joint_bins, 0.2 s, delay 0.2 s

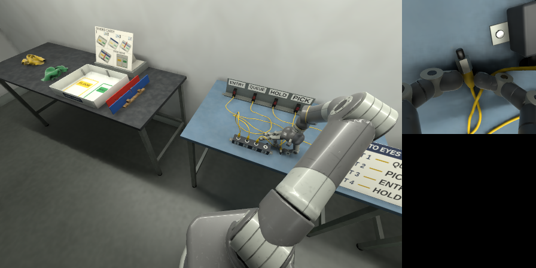R joints 54 57 19 83 -28 57 -93, 530 -376 5, -1 16 -99, 72 69 10, 13, tips 0 -20 158, 30 125 157, 0 16 160, -30 121 160. Torso joints 829. Base. Camera 16 149 833, 63 -6 -77, -10 -100 0

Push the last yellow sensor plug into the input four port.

128 128 128 128 128 128 128 0 128 136 124 128 124 131 128 117 121 128 123 133 128 128 128 128
